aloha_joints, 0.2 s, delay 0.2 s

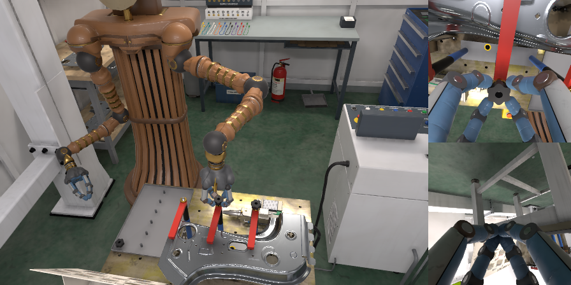R joints 12 -22 20 112 61 -79 -116, 467 -279 -6, 58 58 -58, -7 74 67, 6, tips 0 -14 178, 11 -2 179, 1 11 179, -10 -1 179. L joints 64 86 -88 88 86 -92 162, 711 488 313, 0 0 -100, 74 -67 0, 38, tips 0 28 179, 30 0 180, 0 -29 179, -27 0 179. Torso joints 241. Base. Camera 1513 615 1233, -78 -12 -62, -12 99 -5
[1.109, 1.498, -1.537, 1.540, 1.501, -1.601, 2.830, 0.19, 0.000, 0.028, 0.179, 0.030, 0.000, 0.180, 0.000, -0.029, 0.179, -0.027, 0.000, 0.179, 0.214, -0.384, 0.349, 1.955, 1.070, -1.378, -2.018, 0.03, 0.000, -0.014, 0.178, 0.011, -0.002, 0.179, 0.001, 0.011, 0.179, -0.010, -0.001, 0.179, 0.241, 0.000, 0.000, 0.000]

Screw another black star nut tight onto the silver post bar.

[1.107, 1.505, -1.546, 1.538, 1.504, -1.595, 2.207, 0.10, 0.000, 0.014, 0.173, 0.010, 0.000, 0.170, 0.000, -0.009, 0.170, -0.011, -0.001, 0.170, 0.214, -0.384, 0.349, 1.955, 1.070, -1.377, -2.018, 0.00, 0.000, -0.012, 0.177, 0.006, -0.003, 0.177, 0.001, 0.008, 0.177, -0.006, 0.000, 0.177, 0.241, 0.000, 0.000, 0.000]
